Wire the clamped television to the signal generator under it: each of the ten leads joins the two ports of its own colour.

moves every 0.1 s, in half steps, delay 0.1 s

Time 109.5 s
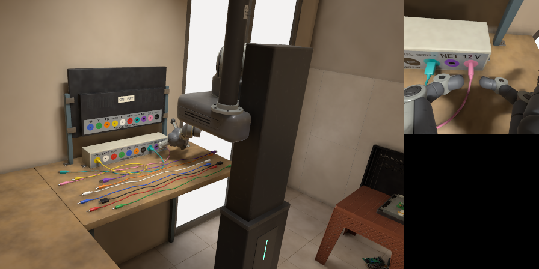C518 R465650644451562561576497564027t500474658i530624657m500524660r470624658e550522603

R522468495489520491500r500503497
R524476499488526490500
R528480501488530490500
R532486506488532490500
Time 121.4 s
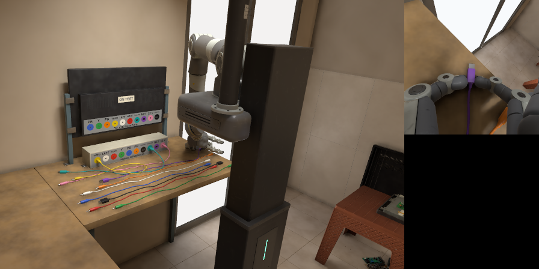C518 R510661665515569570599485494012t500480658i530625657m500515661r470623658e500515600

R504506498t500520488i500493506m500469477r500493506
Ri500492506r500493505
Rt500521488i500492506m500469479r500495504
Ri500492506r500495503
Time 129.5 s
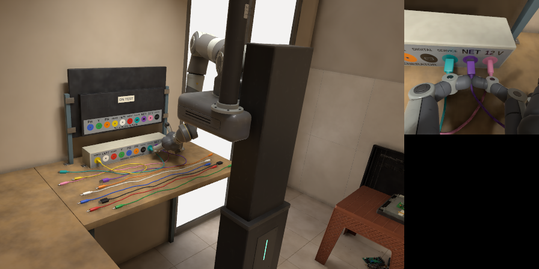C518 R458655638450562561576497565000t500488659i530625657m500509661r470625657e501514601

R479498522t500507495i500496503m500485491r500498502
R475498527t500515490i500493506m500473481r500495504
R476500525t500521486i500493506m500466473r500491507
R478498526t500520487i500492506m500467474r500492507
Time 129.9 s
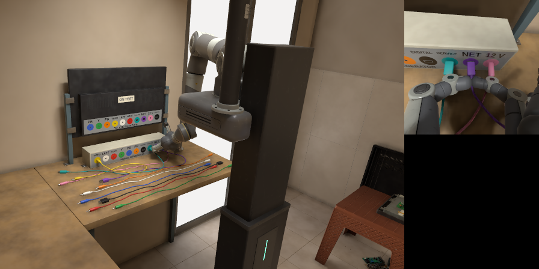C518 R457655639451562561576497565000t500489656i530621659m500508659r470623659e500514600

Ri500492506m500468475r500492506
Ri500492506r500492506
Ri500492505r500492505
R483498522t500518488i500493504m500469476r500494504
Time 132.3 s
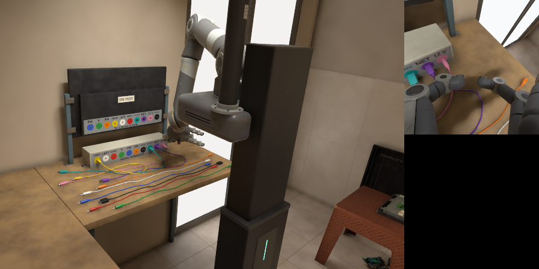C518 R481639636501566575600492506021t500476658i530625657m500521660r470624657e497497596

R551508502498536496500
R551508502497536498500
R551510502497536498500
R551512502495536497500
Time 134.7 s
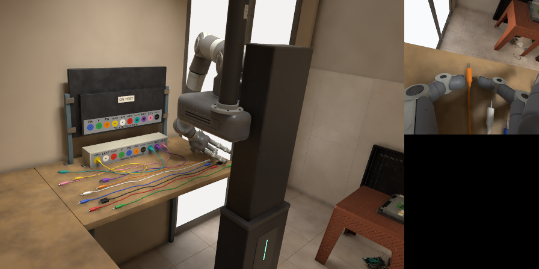C518 R524659646555570545573485434021t500476658i530625657m500521660r470624657e507515602

hold
hold
R498506499500498500500t500504500m500496500
R498512499m500495500
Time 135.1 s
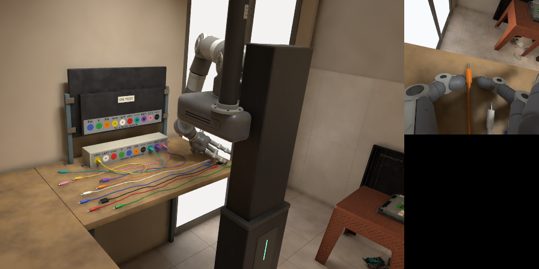C518 R524660646555570546574485434021t500476658i530625657m500521660r470624657e507516602

R498508499500498500500t500504500m500495500
Rt500503500m500495500
Rt500503500m500495500
Rt500503500m500495500
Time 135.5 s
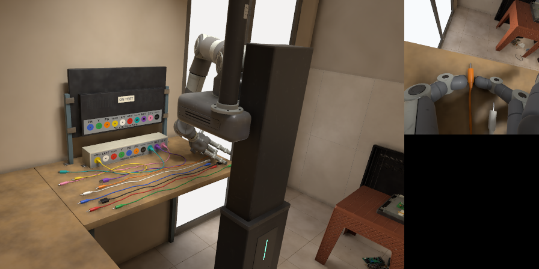C518 R524661647554570547575486435011t500481658i530625657m500515660r470624657e506516602

Rt500504501m500495500
Rm500495500
R502506497t500504501m500499500
Rt500506496i500498502m500487492r500497503
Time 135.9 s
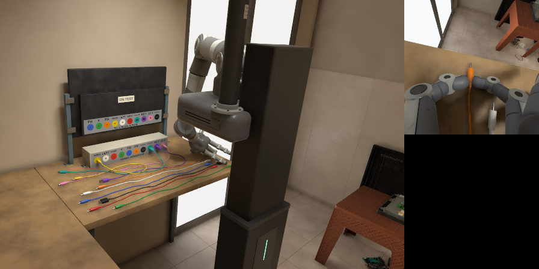C518 R524661646554570547575486435004t500483658i530625657m500511661r470624657e506516602

Rt500514490i500495505m500476482r500493506
Rt500520485i500491508m500467472
Ri500491507m500467473r500492506
R502506497500500500500t500522485i500492506m500466472r500492506
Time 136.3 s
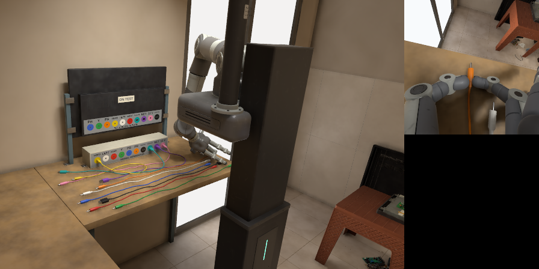C518 R524661646554570547575485435004t500483658i530620661m500511661r470621660e506516602

Ri500492506r500492506
Ri500492505r500492506
Ri500492505
Ri500509493r500507494
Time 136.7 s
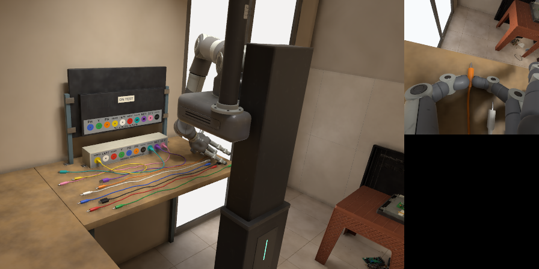C518 R524661646554570546575485435004t500484658i530610668m500511661r470618662e506516602

Ri500517487r500514487
Ri500517486r500515486
Ri500511491m500465472r500509491
Rr500499501
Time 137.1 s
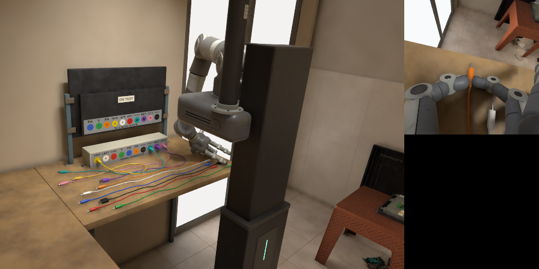C518 R524661646554570547575485435004t500484658i530621660m500511661r470629653e506516602

Rr500495505
Rr500495505
hold
hold
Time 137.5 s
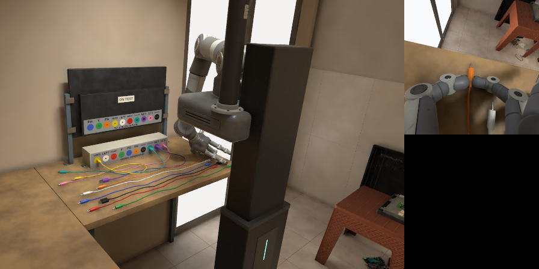C518 R524661646554570547575486435004t500484658i530626656m500511661r470627655e506516602

hold
R493490496500498500500
R484474492500494500500
R474464488502482501500e498462496
R466466483501470503500
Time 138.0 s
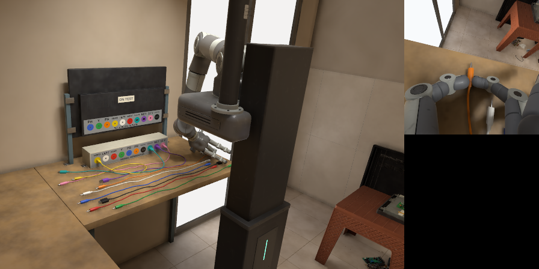C518 R521657645552570549578486438004t500484658i530626656m500510661r470627655e506511602

R457472479502466504500
R446474477502464504500
R438476474502464501500
R435476472502464501500e484478492
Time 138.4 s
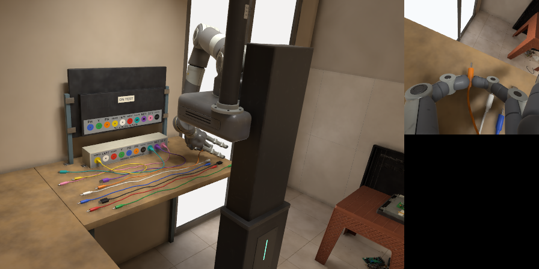C518 R510650641535570562592489461004t500484658i530626656m500510661r470626655e502504600

R430480468501466503500e490482493
R425482468501466506500
R422484466501464506500
R418486465501464503500
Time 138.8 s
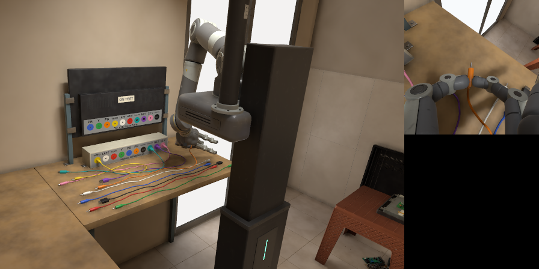C518 R496646634518570569598491484004t500484658i530626656m500510661r470626655e500501598

R416490464501464503500
R417494463499464504500
R417496463499466504500
R418500461499466504500
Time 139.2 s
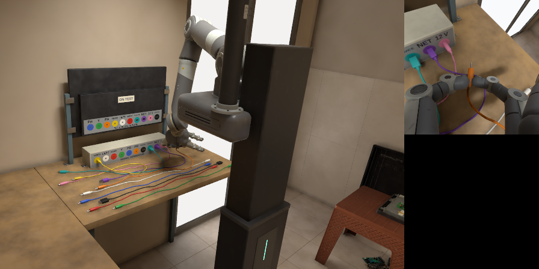C518 R477644626497570571599493512004t500484658i530626656m500510661r470626655e494499596

R420504462499464504500e489512498
R421506463499464504500e491514499
R426510466498464503500e488514497
R429516470497464505500e483512496
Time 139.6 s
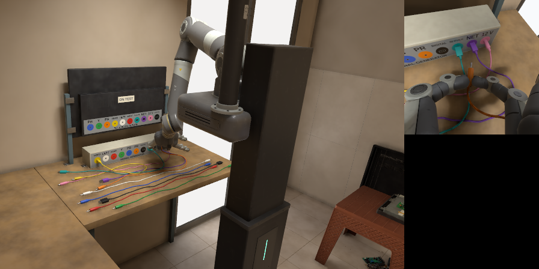C518 R458644618476570567592496538004t500484658i530626656m500510661r470626655e490501595

R433522478497464505500e491520499
R442526486498466503500e496522502
R452528500498474503500
R463528509496484502500
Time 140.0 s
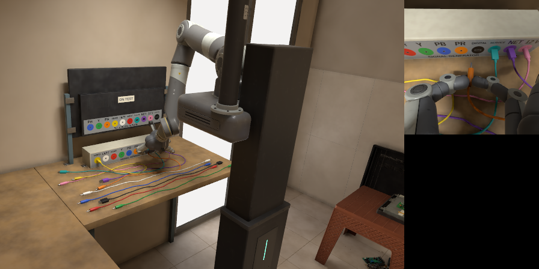C518 R442649612457570557579498561004t500484658i530626656m500510661r470626655e487505594

R480518509497492501500
hold
hold
R502500501500500500500
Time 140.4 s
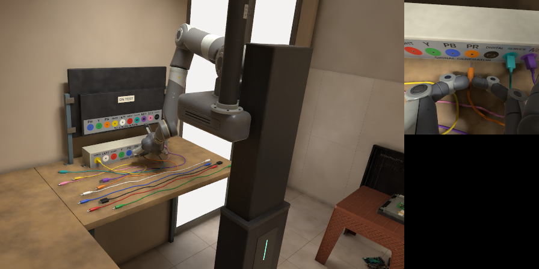C518 R437653613452571552574500567004t500484658i530626656m500510661r470626655e486508594

R499500502
R493500510500498500500
R487500516500494500500
R487500516
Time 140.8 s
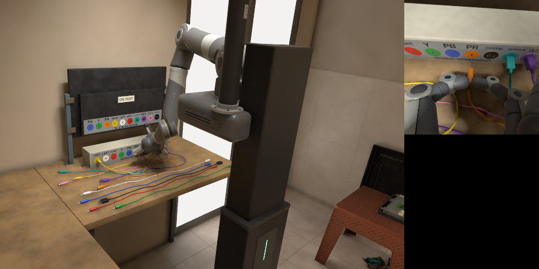C518 R436653614452571552573500568004t500484658i530626656m500510661r470626655e487508594

R488498514
R489498510
R490500508
R493500507
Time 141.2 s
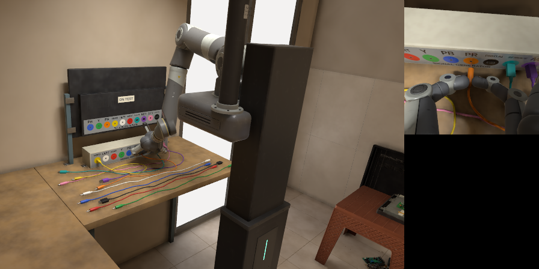C518 R434653617451571551573500569004t500484658i530626656m500510661r470629653e486508594

R494500506
hold
hold
R493498507
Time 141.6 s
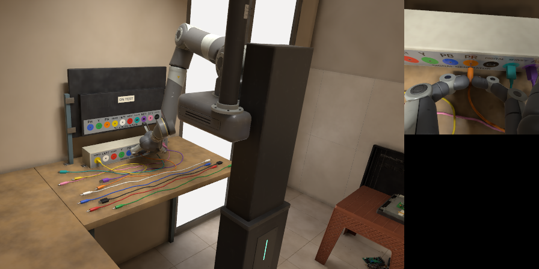C518 R434653618452571551573500569003t500484658i530626656m500510661r470629652e486508594

R489498510
R488498511
R487498513
R489500510
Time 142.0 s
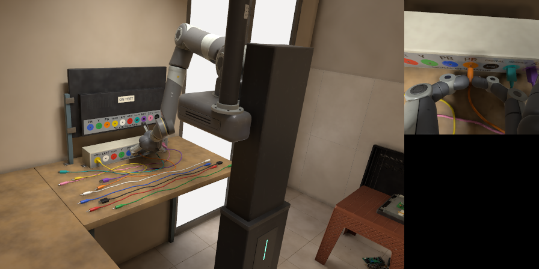C518 R433653619452571551573500568003t500484658i530626656m500510661r470630652e486508594

hold
hold
R494498506t500497500i500499501m500505498r500494506
R496498502t500497499m500509498r500493507
R497500501m500510498r500492508
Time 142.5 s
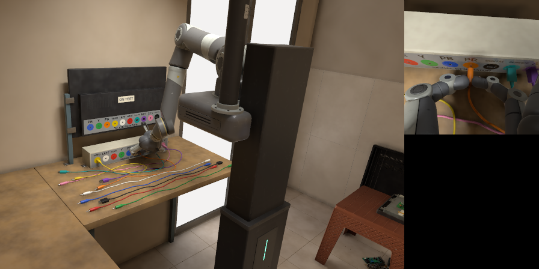C518 R433653619452571551573500568003t500483658i530626656m500510661r470630652e486508594

R498500499502498501500r500492508
R503502495508500503500m500501501r500492507
R508504488513502506500r500493506
R507508486516504508500r500494505
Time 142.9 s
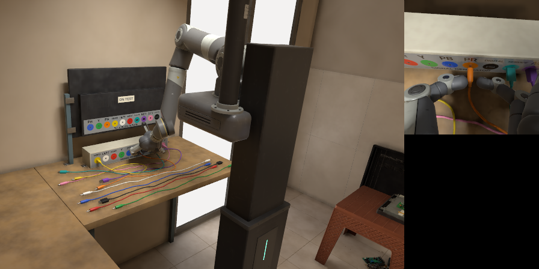C518 R433653619451569553574500568015t500481657i530625657m500519659r470625656e486509594

R508510488514506507500
R506506494509504504500m500499500r500501499e496528499
Rr500504497
Rr500505496
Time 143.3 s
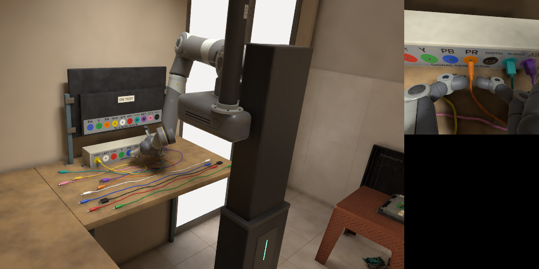C518 R434654617450562561576497565014t500480657i530625657m500517660r470620661e486517595

hold
Rt500504500m500496500
Rm500495500
Rt500504500
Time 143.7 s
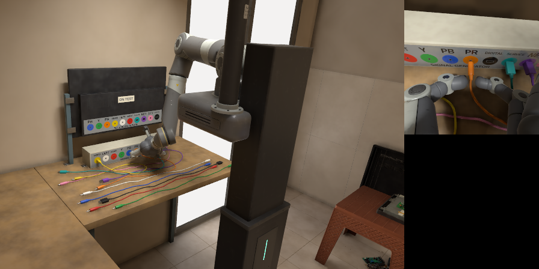C518 R435654617450561562576496565010t500482657i530625657m500515660r470625657e486517595

Rt500504500m500495500
Rm500495500
Rt500503500m500495500
Rt500504500m500495500
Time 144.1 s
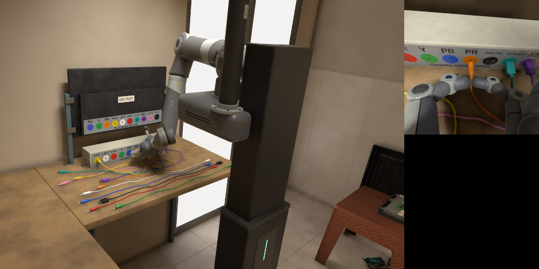C518 R435655616450561561576497565001t500486658i530625657m500510660r470625657e486517595

R500500500t500504500m500495500
Rt500505500m500494500
Rt500504497i500499501m500492495r500499501
Rt500513491i500496503m500479485r500496503
Rt500520485i500492506m500468474r500492506
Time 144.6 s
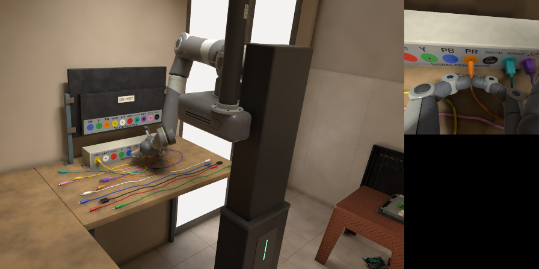C518 R435655616450561561576497565000t500487659i530625657m500508662r470625657e486517595

Rt500522484i500492507m500466472r500492507
R495500504i500492506r500492506
R491500511i500492506r500492506
R485498516i500491506r500491506
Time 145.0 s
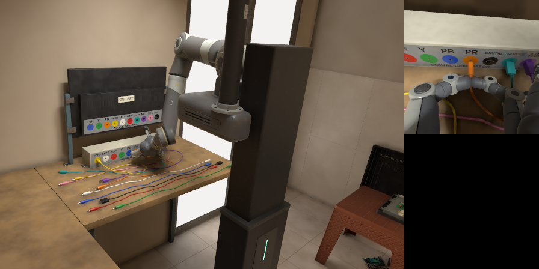C518 R434655617450562561576497565000t500489657i530618663m500506660r470618663e486517595

R480498523i500497502r500497502
R478498526
R479500525r500503498
hold
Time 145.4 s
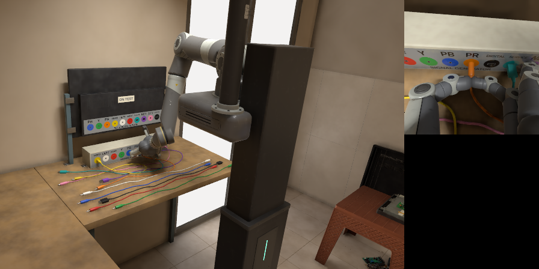C518 R433655618451562561576497565000t500489656i530604673m500507659r470605672e485517594

R481498526t500520487m500468475
Ri500503498
hold
R482498524i500505497
R491498513t500513492i500509494m500477484r500511492
R499498504t500499498i500509494m500497495r500518487
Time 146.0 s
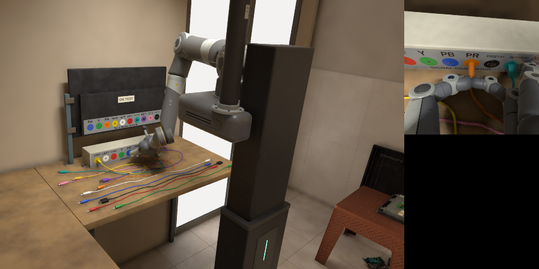C518 R433655618451562561576496565000t500489656i530605672m500507659r470605672e485517594

R501498503t500489502i500513490m500512500r500512491
R499498502t500487502i500509493m500515501r500514488
R504488498t500487503m500515502
R507478493t500492501i500505496m500507501r500509492
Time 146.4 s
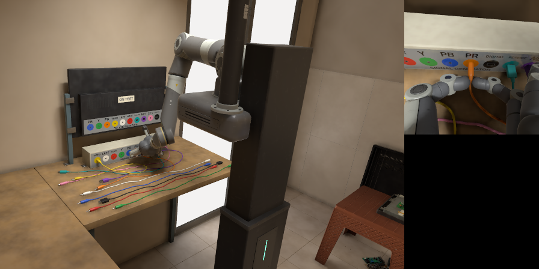C518 R433654618450561561576496565009t500482657i530616665m500515659r470617664e485517595

R512470486t500498500i500505496r500506495
R513464484500502500500i500505496m500499500r500503497
R519462486501512498500i500505496r500504497
R525464490499524497500t500501500r500502498e493466493
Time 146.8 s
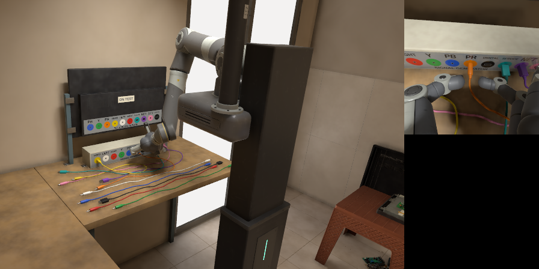C518 R435648615451561562576497564023t500476658i530621660m500522660r470623659e487511595

R530470494499530497500
R534474496499534497500i500502498
R538480501499536497500r500502498
R542484506499536497500
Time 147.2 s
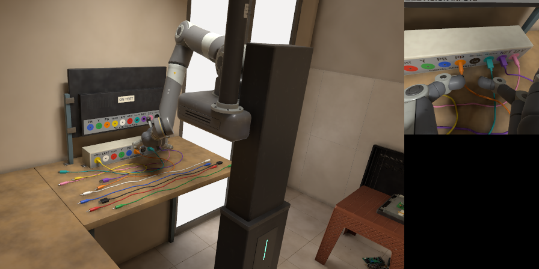C518 R442641614466563570588495547021t500476658i530623659m500521660r470623659e486505594

R544488505499536497500
R546490506499536497500
R548494507498534496500
R552496508498536496500
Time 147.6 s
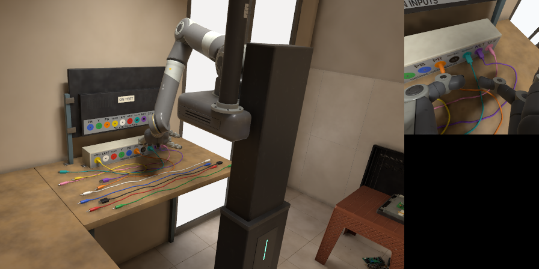C518 R453638615488564576598494521021t500476658i530623659m500521660r470623659e486503593

R554500509499536497500
R554502509499536497500e507502504
R557504508498536496500
R557506508497534498500
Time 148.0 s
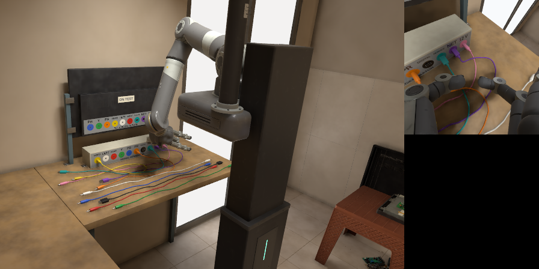C518 R465638617510565575600492494021t500476658i530623659m500521660r470623659e487502593

R558508507497534498500
R558510507497536498500
R559512505497536498500e518508509
R558512507497534498500e526510512
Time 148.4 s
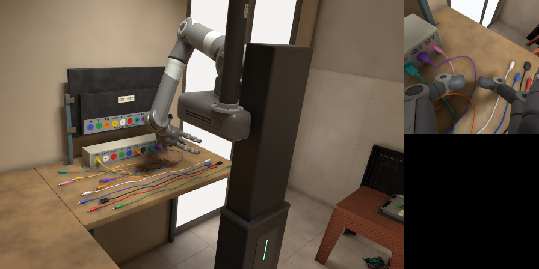C518 R479640618530567568594490468021t500476658i530623659m500521660r470623659e489503595

R556512506497534498500e526508512
R554512504496536499500
R553516503496536499500
R552516505496534499500
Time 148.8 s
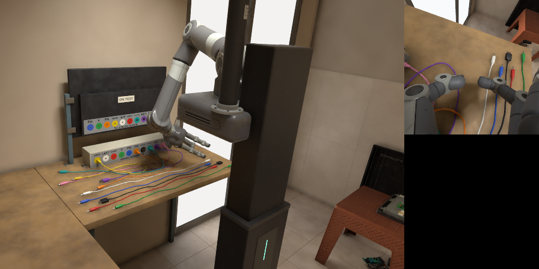C518 R492642619548568556582488444021t500476658i530623659m500521660r470623659e495505597

R546516506496534499500
R543518507497534501500e526522512
R539522509497528501500e532524514
R534522510497520501500
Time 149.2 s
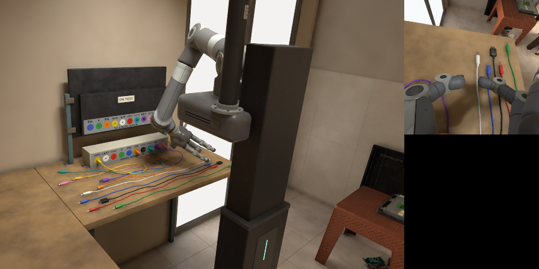C518 R503646620560569539564487424021t500476658i530623659m500521660r470623659e500508600

R520512506498512499500
hold
R498500499
hold
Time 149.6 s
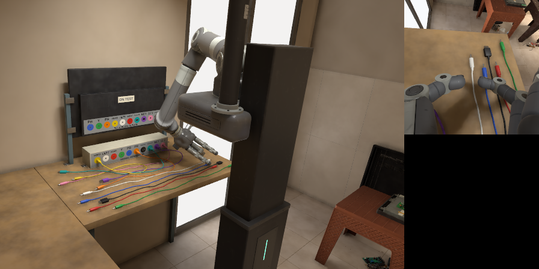C518 R508649621564570532556485418021t500476658i530623659m500521660r470623659e503511601

R503502502
R523514508499496502500
R542528516499492502500
R548534517500492500500e529528510
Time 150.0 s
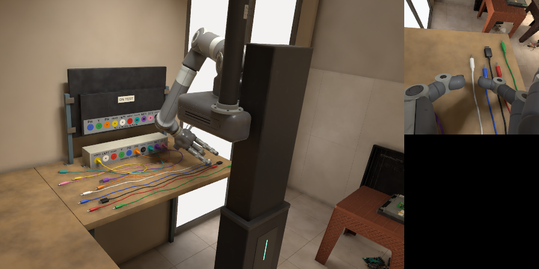C518 R510651622564570532557485419021t500476658i530623659m500521660r470623659e504511601

R540534516500494500500e528528509
R527530510500496500500e518522505
R517522506e512520503
R509512501e506510502
